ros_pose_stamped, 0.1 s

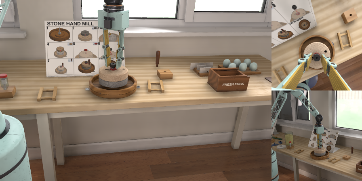R 463 -477 139, 0 0 -100, -56 -83 0, 43. Base. Camera -761 -343 586, 88 -18 -43, -18 -98 4
pose: {position: {x: 0.4633, y: -0.4772, z: 0.1387}, orientation: {x: 0.956, y: -0.292, z: -0.002, w: 0.000}}
gripper: {position: 0.0429}
base: {forward: 0.0000, left: 0.0000, turn_left: 0.000}

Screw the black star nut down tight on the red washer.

pose: {position: {x: 0.4633, y: -0.4773, z: 0.1389}, orientation: {x: 0.971, y: -0.240, z: -0.002, w: 0.001}}
